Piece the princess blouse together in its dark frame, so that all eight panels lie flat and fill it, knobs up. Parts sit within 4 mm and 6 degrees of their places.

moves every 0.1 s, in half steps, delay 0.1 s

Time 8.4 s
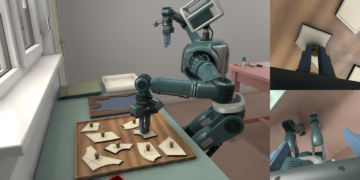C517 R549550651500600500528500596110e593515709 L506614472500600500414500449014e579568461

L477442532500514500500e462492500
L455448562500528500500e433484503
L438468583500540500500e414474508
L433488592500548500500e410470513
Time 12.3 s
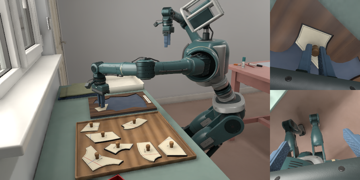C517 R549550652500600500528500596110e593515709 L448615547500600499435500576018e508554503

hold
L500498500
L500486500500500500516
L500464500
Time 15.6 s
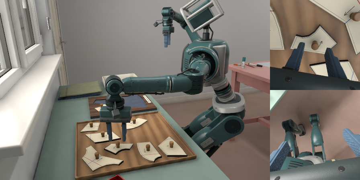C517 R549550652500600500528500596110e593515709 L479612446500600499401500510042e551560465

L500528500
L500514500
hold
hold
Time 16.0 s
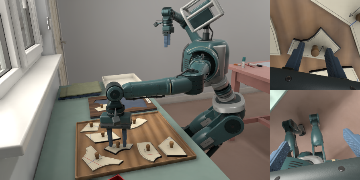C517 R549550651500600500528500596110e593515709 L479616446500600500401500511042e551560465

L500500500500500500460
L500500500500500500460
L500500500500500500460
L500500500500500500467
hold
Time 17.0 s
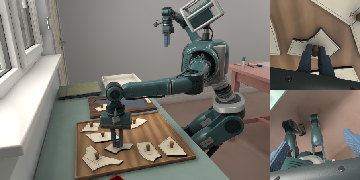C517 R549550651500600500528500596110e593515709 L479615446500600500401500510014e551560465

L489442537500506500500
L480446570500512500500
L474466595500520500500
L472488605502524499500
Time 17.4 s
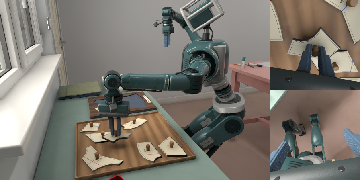C517 R549550652500600500528500596110e593515709 L476604456499600499401500517014e549559465

L470500609502526499500
L468502610500526500500e464486519
L470500612500526500500e459482523
L471500611500526500500e453482528
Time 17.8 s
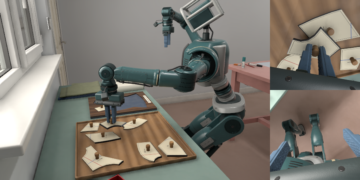C517 R549550651500600500528500596110e593514710 L469603479500600499407500536014e541556469

L470500609502526499500e450482533
L468498610501528502500e449484536
L468500610501528502500
L470502612500526500500
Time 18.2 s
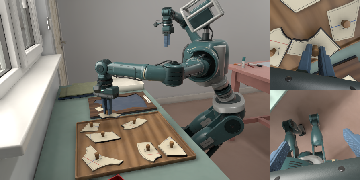C517 R549550652500600500528500596110e593515709 L462603502500600499415500553014e530553477

L470500612500526500500
L471500611500526500500
L471500608500526500500
L468500610501528502500
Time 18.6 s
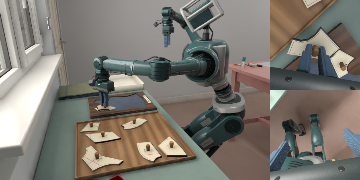C517 R549550651500600500528500596110e593515709 L455604526500600499427501569014e517551490

L470500609501526502500
L470500609500526500500
L470500609500526500500e458492591
L471502608501526502500e461492595
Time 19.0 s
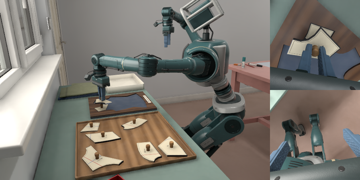C517 R549550651500600500528500596110e593515709 L449603546500600499440501580014e509550502

L472510599501520502500
L477520586500514500500
L484532554
L493538523
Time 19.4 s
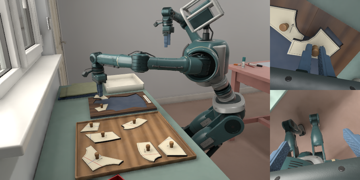C517 R549550652500600500528500596110e593515709 L442606569500600499454501589014e501551525

L498528504
hold
hold
hold
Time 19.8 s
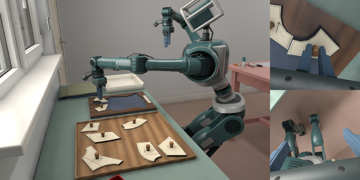C517 R549550652500600500528500596110e593515709 L442611571500600499454501589014e501553525

L499502498
L499506498
L499510498
L500510500
L502510499
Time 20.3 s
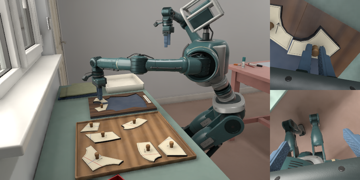C517 R549550652500600500528500596110e593515709 L441612570500600499454500589014e501554525

L502508499
L499506498
L497506500
hold
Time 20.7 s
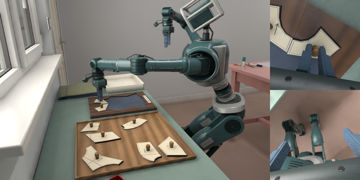C517 R549550651500600500528500596110e593515709 L442614570500600499454501589014e501554525

L500504500
hold
hold
L499500498500500500512
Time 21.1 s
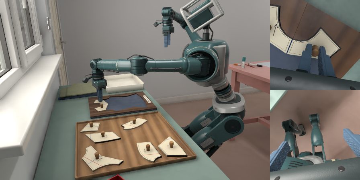C517 R549550651500600500528500596110e593515709 L441615570500600499454500589014e501555525

hold
L500500500
hold
L500496500500500500516
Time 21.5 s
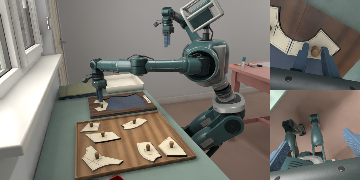C517 R549550652500600500528500596110e593515709 L441615570500600499454500589026e501555525

L500476500
L501454494
L502440468500498500500
L505442437500494500500
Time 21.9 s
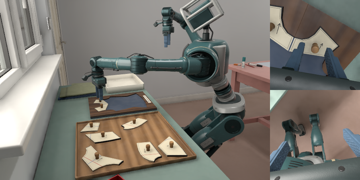C517 R549550652500600500528500596110e593515709 L441608569499600499454500589042e502551523

L508464408500492500500
L510490394500490500500
L510504389500490500500
L509506387500490500500
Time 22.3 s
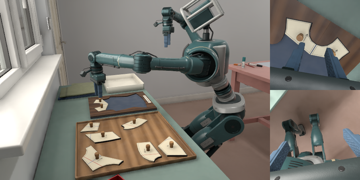C517 R549550651500600500528500596110e593515709 L444602549499600499448500585042e507550506

L509506387500492500500
L509506387499492498500
L510506389499490498500e537500444
L510506389500490500500
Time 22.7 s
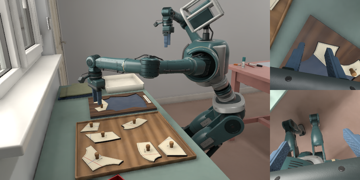C517 R549550651500600500528500596110e593515709 L446603525499600499443500582042e515551492

L510504389500490500500
L509506387500490500500
L509506390500492500500
L510506389499492498500
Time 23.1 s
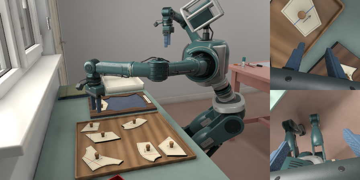C517 R549550652500600500528500596110e593515709 L449605501499600500437500578042e523553483

L510506389499490498500
L510506389500490500500
L510504394500492500500
L510504407498494501500
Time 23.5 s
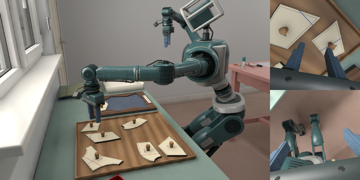C517 R549550651500600500528500596110e593515709 L452606478500600500432500573042e527554479

L508504427498496501500
L504504448
L500502472
hold
